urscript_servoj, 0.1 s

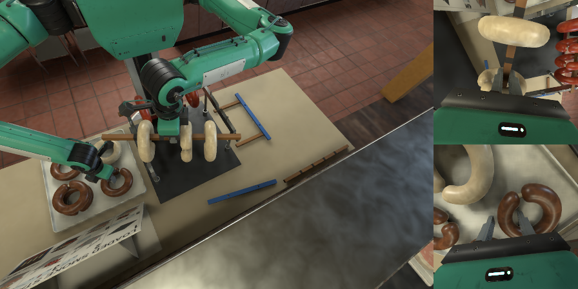R joints 80 61 -116 114 -111 62 101, 459 -334 22, -1 -2 -100, 67 74 -2, 50. L joints 93 10 -81 87 93 -99 -36, 573 -58 338, 0 -2 -100, -92 40 -1, 13. Torso joints 682. Base. Camera 885 -121 864, -39 27 -88, 45 89 7
servoj([1.3996, 1.0693, -2.0237, 1.9826, -1.9298, 1.0830, 1.7675]) # right
rq_move(138) # right
servoj([1.6247, 0.1718, -1.4155, 1.5114, 1.6145, -1.7200, -0.6365]) # left
rq_move(225) # left
set_torso([0.682])
set_base([0.000, 0.000, 0.0000])

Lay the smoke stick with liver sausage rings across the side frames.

servoj([1.4192, 1.0845, -2.0137, 2.0112, -1.9257, 1.1121, 1.7732]) # right
servoj([1.6287, 0.1708, -1.4148, 1.5121, 1.6154, -1.7244, -0.6346]) # left
rq_move(255) # left
set_base([0.000, 0.000, -0.0001])
